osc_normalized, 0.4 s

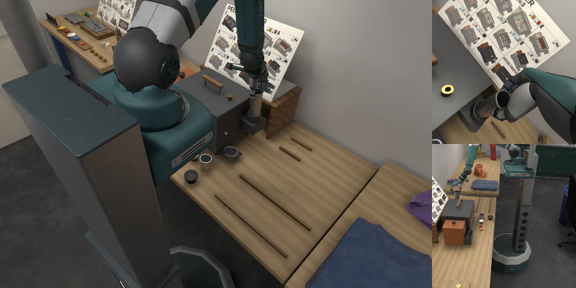R 601 96 1020, 0 1 -100, 99 14 0, 38, tips 15 18 124, 21 72 125, 5 72 125. Base. Camera -205 -395 1658, 54 47 -70, 66 -75 1

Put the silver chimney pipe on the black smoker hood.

[-0.003, 0.000, -0.053, 0.000, 0.000, 0.000, 0.50, 0.000, 0.000, 0.000, 0.000, 0.000, 0.000, 0.000, 0.000, 0.000, 0.000, 0.000, 0.000]
